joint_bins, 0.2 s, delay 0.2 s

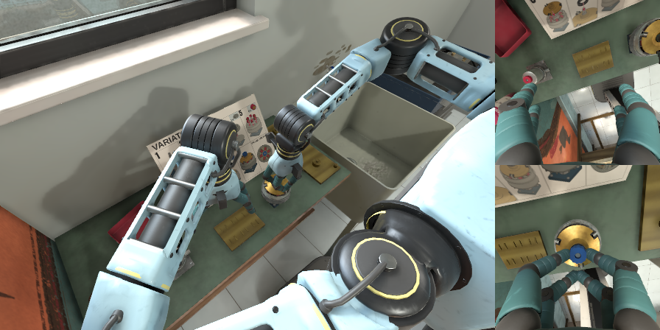R joints 98 3 -108 98 -85 72 9, 363 67 103, 1 0 -100, -12 -99 0, 17, tips 19 -16 129, 19 17 131, -19 4 130, -19 -4 130. L joints 82 81 -75 135 -87 96 -54, 344 277 196, 0 0 -100, -30 -95 0, 112, tips 19 67 131, 19 -66 131, -19 -66 131, -19 66 131. Torso joints 654. Base. Camera 99 391 684, 50 -38 -78, -59 -80 1

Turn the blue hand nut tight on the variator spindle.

129 126 127 125 130 126 155 5 128 128 128 128 128 128 128 128 128 128 128 128 128 128 128 128 128 128 128 255 128 128 128 128 128 128 128 128 128 128 128 128 128 128 128 128
